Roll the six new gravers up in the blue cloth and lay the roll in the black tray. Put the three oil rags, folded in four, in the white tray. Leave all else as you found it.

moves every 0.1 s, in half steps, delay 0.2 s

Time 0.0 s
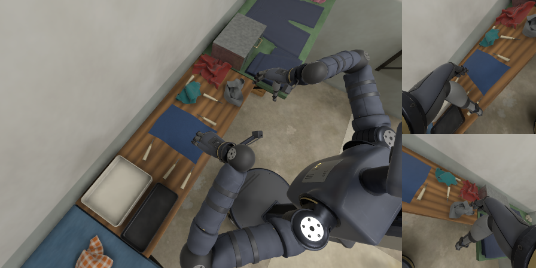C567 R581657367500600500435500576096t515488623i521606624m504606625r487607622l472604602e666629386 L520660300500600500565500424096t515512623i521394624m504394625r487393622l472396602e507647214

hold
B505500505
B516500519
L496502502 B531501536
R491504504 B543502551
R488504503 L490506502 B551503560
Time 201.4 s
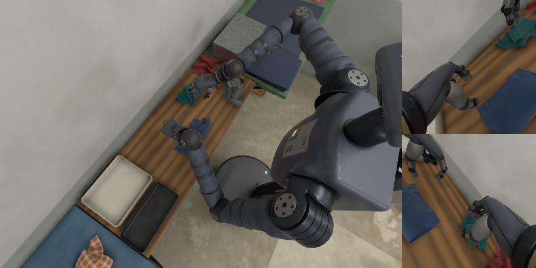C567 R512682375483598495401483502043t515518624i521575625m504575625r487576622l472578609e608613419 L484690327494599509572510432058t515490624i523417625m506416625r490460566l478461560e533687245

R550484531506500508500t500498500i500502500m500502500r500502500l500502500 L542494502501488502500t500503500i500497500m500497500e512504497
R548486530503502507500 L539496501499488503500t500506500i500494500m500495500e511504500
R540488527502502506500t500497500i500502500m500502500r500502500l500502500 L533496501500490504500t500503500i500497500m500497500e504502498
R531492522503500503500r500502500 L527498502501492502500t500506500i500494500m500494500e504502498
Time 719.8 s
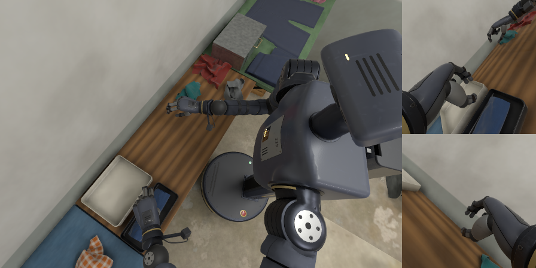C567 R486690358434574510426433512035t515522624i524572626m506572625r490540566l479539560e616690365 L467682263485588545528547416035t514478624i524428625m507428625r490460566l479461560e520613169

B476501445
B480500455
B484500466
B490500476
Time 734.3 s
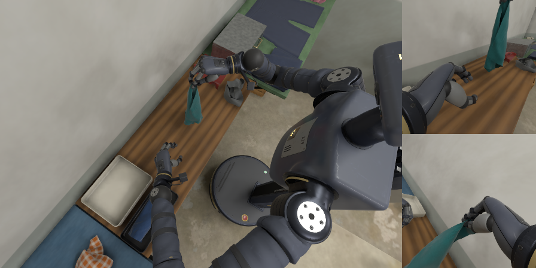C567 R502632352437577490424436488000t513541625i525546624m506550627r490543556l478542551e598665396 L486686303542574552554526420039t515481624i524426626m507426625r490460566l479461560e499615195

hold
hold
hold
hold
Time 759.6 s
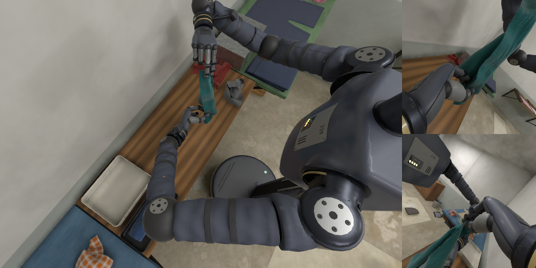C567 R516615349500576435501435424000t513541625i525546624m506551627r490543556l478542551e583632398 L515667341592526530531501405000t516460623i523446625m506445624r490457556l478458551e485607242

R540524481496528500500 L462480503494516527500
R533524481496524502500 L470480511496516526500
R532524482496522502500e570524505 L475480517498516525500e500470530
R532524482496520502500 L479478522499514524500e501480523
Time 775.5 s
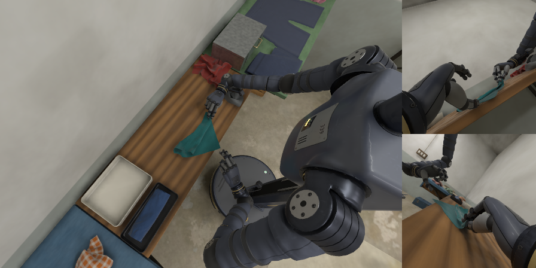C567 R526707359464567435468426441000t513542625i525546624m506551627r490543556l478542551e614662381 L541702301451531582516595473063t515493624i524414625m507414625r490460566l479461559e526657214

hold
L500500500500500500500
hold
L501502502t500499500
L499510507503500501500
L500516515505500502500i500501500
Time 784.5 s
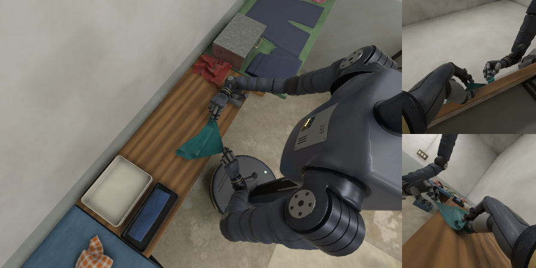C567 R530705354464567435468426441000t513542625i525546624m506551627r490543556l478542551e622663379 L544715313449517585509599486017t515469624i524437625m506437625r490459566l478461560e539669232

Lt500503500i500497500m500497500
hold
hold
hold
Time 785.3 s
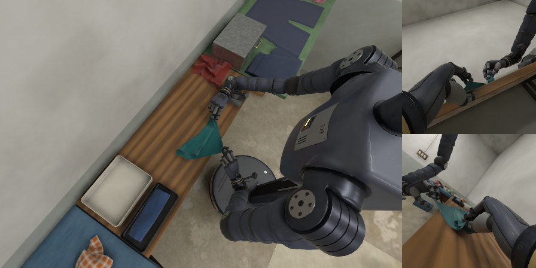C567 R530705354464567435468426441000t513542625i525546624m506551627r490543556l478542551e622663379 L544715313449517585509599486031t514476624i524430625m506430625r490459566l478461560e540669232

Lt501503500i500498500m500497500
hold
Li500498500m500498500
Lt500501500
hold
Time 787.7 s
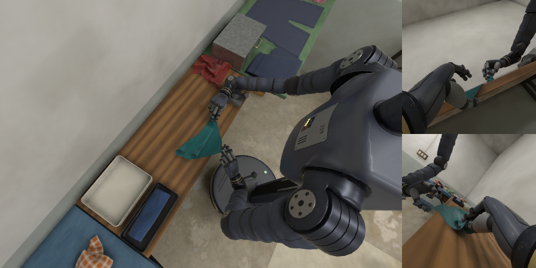C567 R530705354464567435468426441000t513542625i525546624m506551627r490543556l478542551e622663379 L543716315450517585509599486058t515489624i524417625m506417625r490459566l478461560e540669234

L480500513t500499500i500501500
L486496508t500494500i499503500m500502500l501500499
L493490505t500496500i500504500m500503500l501500500
L496488502t500496500i500502500m500502500e484492498
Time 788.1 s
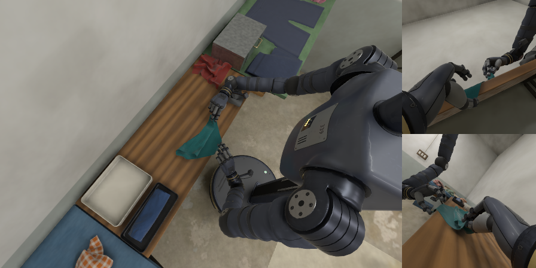C567 R530705354464567435468426441000t513542625i525546624m506551627r490543556l478542551e622663379 L538716318450517585509599486056t515488624i524417625m506417625r490459566l479461559e538669235

L497486499t501490499i500505500m500505499r500500498l500500498
L501488497t500497500i500505500m500505500r500500501l499500500
L503492497t500497500i500505500r500500501l500500501
L505494496t499499500i500504500m500504500
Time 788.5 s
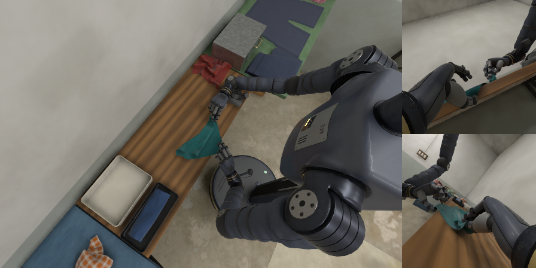C567 R530705354464567435468426441000t513542625i525546624m506551627r490543556l478542551e622663379 L538713318449517585509599485042t516480624i524423625m506423625r490459565l479461558e535667234

L507496495t500498500i500501500m500501500l501500500
L507496497t500491498i500504499m500504499r500500498l500500498
L506498498t500497500i500505500m500504500r500501500l500500499
L505500496t500498500l500500501
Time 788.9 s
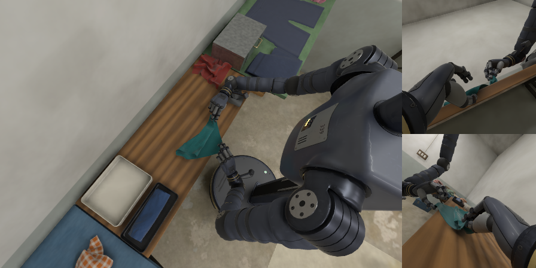C567 R530705354464567435468426441000t513542625i525546624m506551627r490543556l478542551e622663379 L539712317449517585509599486036t515478624i524427625m506426625r490459566l479461559e535667233

L505502496t500499501i500503501m500503501r500500501l500500501
L505502496i500504500m500504500
Lt500497500i500505500m500504500
Lt500497500m500505500
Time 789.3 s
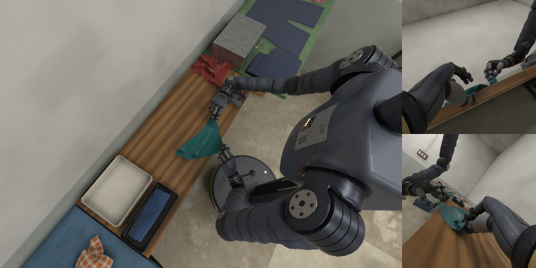C567 R530705354464567435468426441000t513542625i525546624m506551627r490543556l478542551e622663379 L540712316449517585509599486028t515474624i524432626m506431625r490460566l479461560e536667232

Lt500496499m500502499r500500499
Lt500499500m500502500r499500500
Lt500496499i500503499m500502499r500500499
Lt501490498i499506499m500505499r500500497l500500498
Lt500499500i500501500m500500501r501500500l501500500
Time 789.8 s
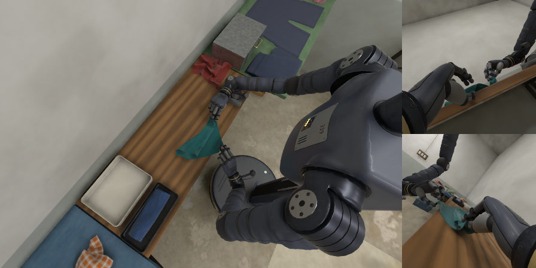C567 R530705354464567435468426441000t513542625i525546624m506551627r490543556l478542551e622663379 L540712316449517585509599486020t515471624i524436625m506435625r490460566l478461559e536667232

Lt500495499i500503500m500502500r500500499l501500499
Lt499506502i501496501m500498501r500500502l500500501
Ll500500501
hold
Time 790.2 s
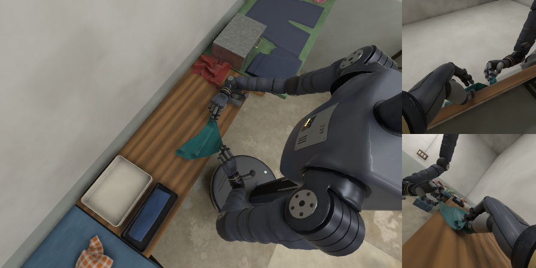C567 R530705354464567435468426441000t513542625i525546624m506551627r490543556l478542551e622663379 L540712316449517585509599486012t516466623i524440625m506437625r490460565l479461559e536667232

hold
hold
L504498498t500503500i500497500m500497500
L507496497m500496500
L508496494t500505500i500495500m500495500
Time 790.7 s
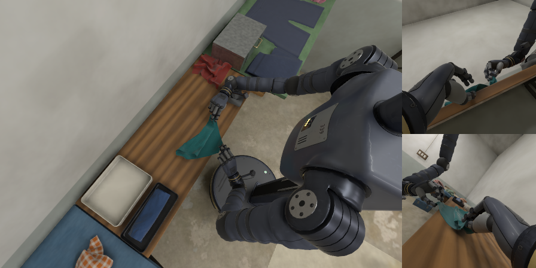C567 R530705354464567435468426441000t513542625i525546624m506551627r490543556l478542551e622663379 L540712316449517585509599486020t515471625i524436626m506436625r490460566l479461560e536667232

L508496494t500503500i500497500m500497500
L510496493t500505500i500495500m500496500
L510498493t500503500i500497500
L508500494t500505500i500495500m500495500
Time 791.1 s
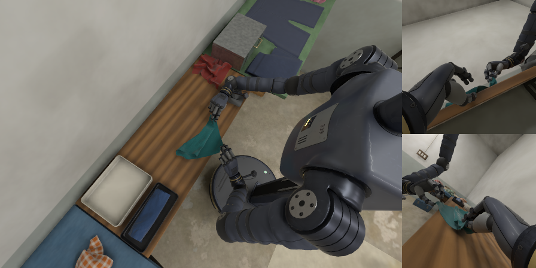C567 R530705354464567435468426441000t513542625i525546624m506551627r490543556l478542551e622663379 L542711315449517585509599486029t515475625i524431626m506431625r490460566l479461560e536667231

L507500495t500503500i500497500m500497500
L507502495t500505500i500495500m500495500
L508504492t500503500i500498500m500497500
L506504493t500505500i500495500m500495500
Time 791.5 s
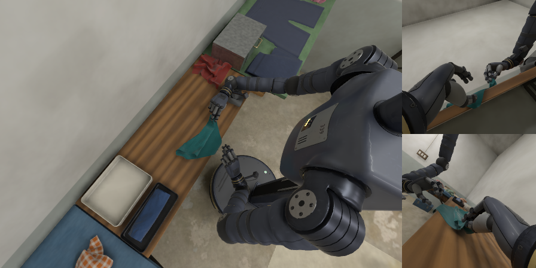C567 R530705354464567435468426441000t513542625i525546624m506551627r490543556l478542551e622663379 L544711314450517585509599486039t515480625i524426626m506426625r490460566l479461560e537668230

L505506496i500497500m500497500
L502508499t501506500i499495500m500495500
L500512500t501503500i499498500m500498500
L498518501t500505500i500495500m500495500
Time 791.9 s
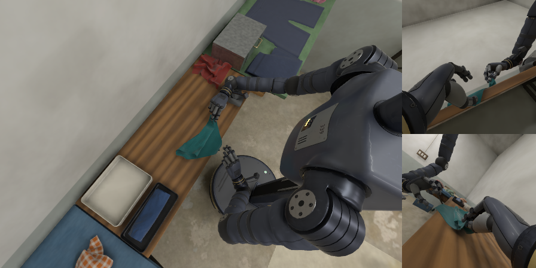C567 R530705354464567435468426441000t513542625i525546624m506551627r490543556l478542551e622663379 L545713312450517585509599486049t514485625i524421626m506421625r490460566l479461560e538668231

L499520503t500503500i500497500m500497500
L497518503t500506500i500494500m500494500
L498516501
hold
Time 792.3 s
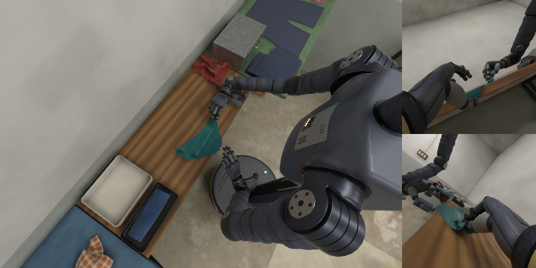C567 R530705354464567435468426441000t513542625i525546624m506551627r490543556l478542551e622663379 L545716313450517585509599486058t515490625i524417626m506416625r490460566l479461560e541670233

L500502500
hold
hold
hold
L495500504500498500500
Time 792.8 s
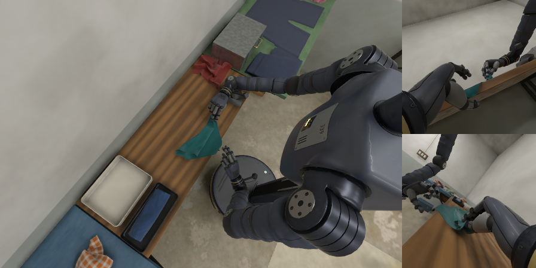C567 R530705354464567435468426441000t513542625i525546624m506551627r490543556l478542551e622663379 L545718313449517585509599486066t515494625i523413626m506413625r490460566l479461560e542670234

L491500508t500501500i500499500m500499500
L488500512500498500500
L486500513500496500500
L484500513500496500500
L482500514
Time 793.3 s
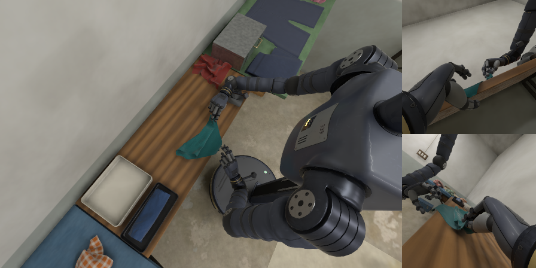C567 R530705354464567435468426441000t513542625i525546624m506551627r490543556l478542551e622663379 L543718315448517584509599486067t515494625i523412626m507412625r490460566l479461560e542670236

L482500514500498500500
L482498514
L484496513
L485496511i500499500
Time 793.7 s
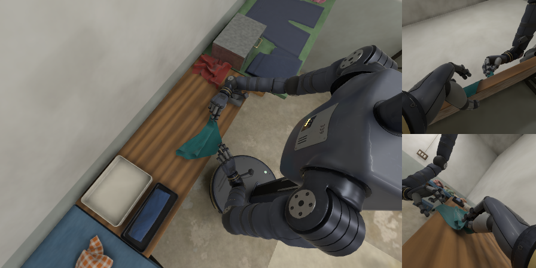C567 R530705354464567435468426441000t513542625i525546624m506551627r490543556l478542551e622663379 L539718318446517583510599486067t515495625i523412626m507412625r490460566l479461560e541670238

L490494507t500495500i500501500m500503500r500500499l500500499
L495490504t500498500i500502500m500502500r499500500l500501500
L500484500t500495500m500503500l500500499
L501480497t500498500m500502500r500500501l500500501
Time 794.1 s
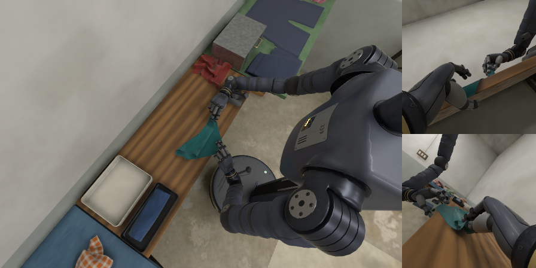C567 R530705354464567435468426441000t513542625i525546624m506551627r490543556l478542551e622663379 L536717320446517583510599486065t515492625i523412626m506413625r490460566l479461559e539669238

L503482497t500497500r501500500l500499500
L505486496t500493500i500503500m500504500r500499498l500500498
L505488496r500500497l501500497
L503492497t500492500i500504500m500504500r500500497l501500497
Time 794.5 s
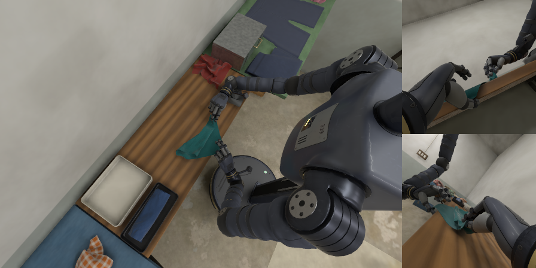C567 R530705354464567435468426441000t513542625i525546624m506551627r490543556l478542551e622663379 L536713320446517583510599486061t515491625i523414626m506416625r490460566l478461560e536668235

L505492496t500490499i500504500m500504499r500500497l501499498
L506490493t500488499i500504500r500500497l500499498
L506492493t500486498i500504499m500504499l500499498
L504498494t500489498i500507499m500507499r500499497l500500498
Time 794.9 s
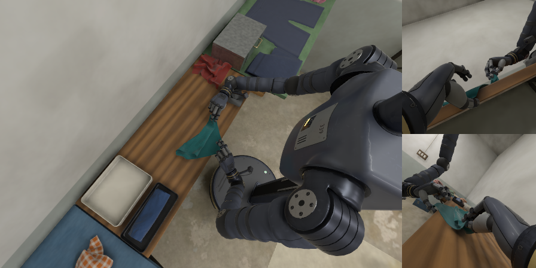C567 R530705354464567435468426441000t513542625i525546624m506551627r490543556l478542551e622663379 L537711319446517583510599486050t516485625i523419626m506421625r490460562l479460556e536667233

R500500500 L507498495t500489498i500508499m500508499l500499498
L508498494t499500501i500504500m500503501r500500506l500501505
L508500494i500503501m500502502
L507500495i500499500m500498501
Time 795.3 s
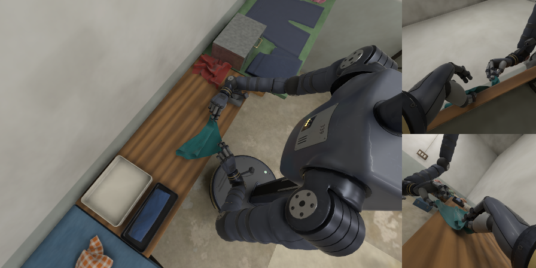C567 R530705354464567435468426441000t513542625i525546624m506551627r490543556l478542551e622663379 L538710318446517583510599486029t516471622i523427625m506428624r490459559l479459554e536667232

Lt501494499i500503500m500503499r499500500l501500500
Lt500499500i500501500m500501500r499500500l500500501
L500500500t501494499i500504500m500504500r500500499l500500499
Lt500505501i500501500m500500501r500500501l500500501
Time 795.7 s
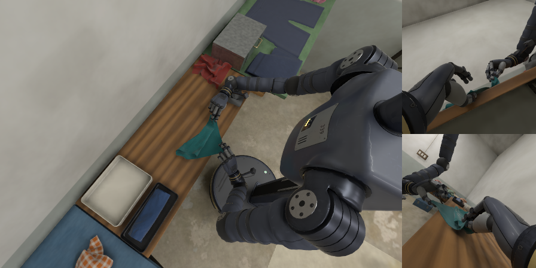C567 R531705354464567435468426441000t513542625i525546624m506551627r490543556l478542551e622663379 L539710317446517583510599486029t515473624i523428625m506429624r490460565l479461559e536667232

Lt500502501i500503500m500502500
Lt500499500i500501500
L500502500t500498500i500502500m500503500
L500504500t500497500m500501500
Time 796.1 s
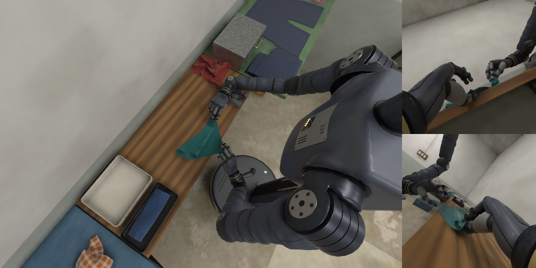C567 R531705354464567435468426441000t513542625i525546624m506551627r490543556l478542551e622663379 L540710317446517583510599486028t515475624i523431625m506431625r490460566l479461559e536667232

L502504499t500492498i500504499m500504499r500500498l500500498
L502504499t500497500i500504500m500505500r501500500l501500500
L502506499t500498500
L500506500i500502501m500504501r500500501l500500501
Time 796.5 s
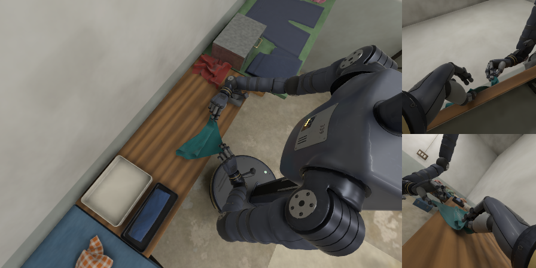C567 R531705354464567435468426441000t513542625i525546624m506551627r490543556l478542551e622663379 L540711317446517583510599486019t515468623i523434625m506434625r490460565l478461559e537668232

L500506500t500498500i500504500m500504500
Lt500498501i500505500m500505500
L502504499t500497501i500505500
Lt500497500i500505500m500505500
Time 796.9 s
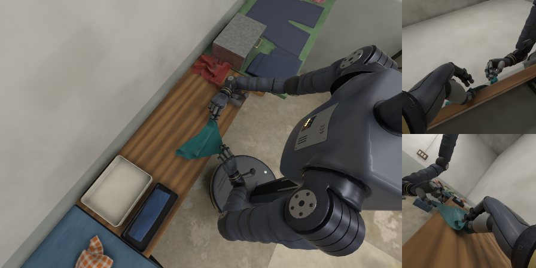C567 R531705354464567435468426441000t513542625i525546624m506551627r490543556l478542551e622663379 L540713317446517583510599486014t515468624i523438625m506440625r490460566l478461560e538668233

Lt500495500i500505500m500505500
Lt500495500i500505500m500505500
L500502500t499495500i500505500m500505500
Lt499495500i500505500m500505500
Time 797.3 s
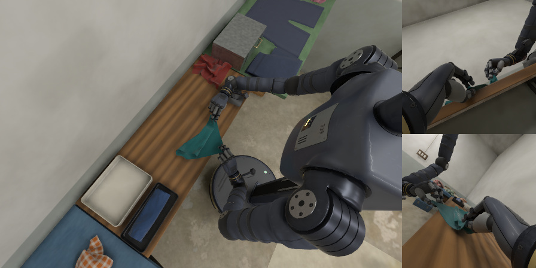C567 R531705354464567435468426441000t513542625i525546624m506551627r490543556l478542551e622663379 L540713317446517583510599486003t516463625i524444625m506446625r490460566l478461560e538668233

Lt500494500i500506500m500506500
Lt500492499i500507498
hold
Lt501487496i498506498m499507496r500500499l501500499
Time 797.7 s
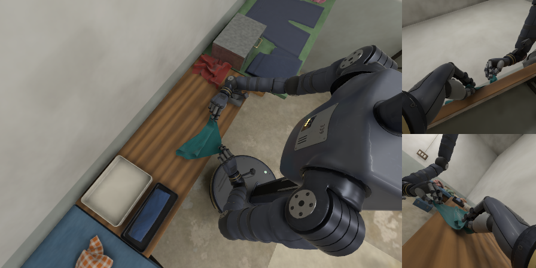C567 R531705354464567435468426441000t513542625i525546624m506551627r490543556l478542551e622663379 L540713317446517583510599486000t515462626i524449626m507449627r490460566l478461560e538668233

Lt502478492i497508497m498511494r500500497l501500497
Lt503471489i496511496m498514492
Lr500500497l501500497
Lt504473489r500500497l501500498
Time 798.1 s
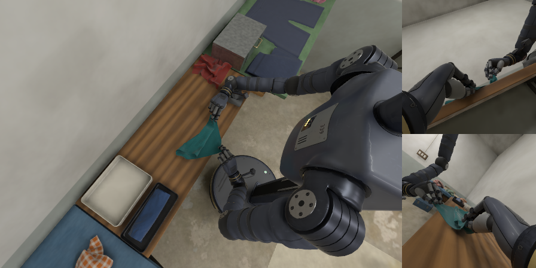C567 R531705354464567435468426441000t513542625i525546624m506551627r490543556l478542551e622663379 L540713317446517583510599486000t514461626i524452625m506450627r490460564l479461558e538668233

Li495509496l500500498
R496496500 L500492500500498500500r500500497l500500498
R486486502500502500500 L498474501497494499500l500500498
R476474504500504500500e492494512 L497456503495490498500r500499497l500499498e475488482
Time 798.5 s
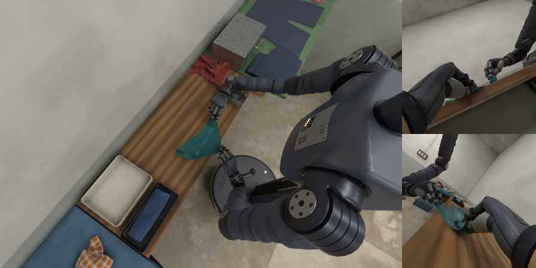C567 R530705354464567435468426441000t513542625i525546624m506551627r490543556l478542551e621663380 L540713317446517583510599486000t514459625i525453625m505450627r490460561l479461555e538668233

R469462504500504500500 L496442506497486497500l500499498
R467458505500504500500 L499436507497484497500r500499498
R470456500500504500500 L501436506497484497500r500499498l500499499
R472456497500504500500 L501440506497484497500l500499499
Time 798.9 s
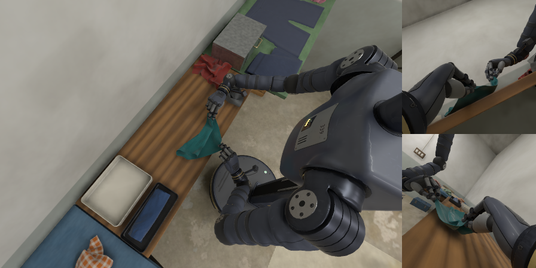C567 R525698355462567436466426442000t513542625i525546624m506551627r490543556l478542551e619662382 L539703317439521577513598484000t514459625i524452625m505450627r490459558l479460552e533666228

R472454495500504500500 L501444506497486497500r499499499
R472452490500504500500 L501444506497486497500r499499499l500499499
R471450488500504500500 L501444506498486496500r499498499
R473448488500504500500 L501444508498488496500e499500503
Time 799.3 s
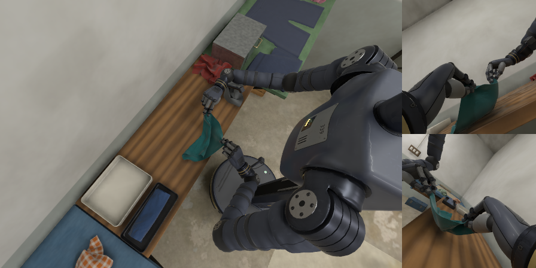C567 R518688354461567437464426443000t513542625i525546624m506551627r490543556l478542551e617661383 L539690319432525568518597482000t514459625i525452625m505450627r490458556l478459551e532664225

R476448489502504499500 L504444509497488499500r500499500e499502507
R479448487 L503444507499488498500e506504508
R482446488500502500500 L503444507499488498500e508504508
R484442487500504500500 L505440507499488498500e508506509
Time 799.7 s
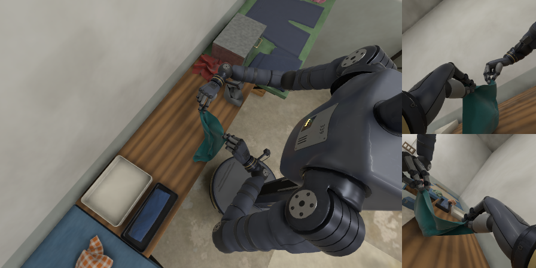C567 R512675351460568439462427443000t513542625i525546624m506551627r490543556l478542551e615659385 L539676320425528560523596483000t514458625i525452625m505450627r490457556l478458551e533665225

R484438487502504499500 L505436507498486496500e512508512
R484434487502502499500 L505432507498486496500e513508516
R486432487502502499500 L503432507499488498500e513510520
R486434487502502499500 L503436507499488498500e515512524
